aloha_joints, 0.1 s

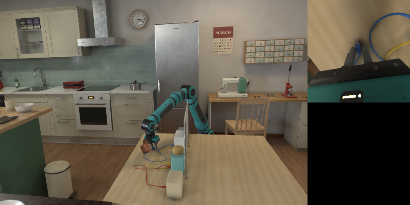R joints 16 28 84 -4 88 -12, 796 -230 15, -35 2 -94, 6 100 0, 22. Base. Camera 2348 537 776, -88 -43 -22, -43 90 -4
[0.281, 0.485, 1.472, -0.077, 1.528, -0.207, 0.20, 0.000, 0.000, 0.000]

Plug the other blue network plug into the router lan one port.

[0.280, 0.486, 1.449, -0.076, 1.550, -0.208, 0.20, 0.000, 0.000, 0.000]
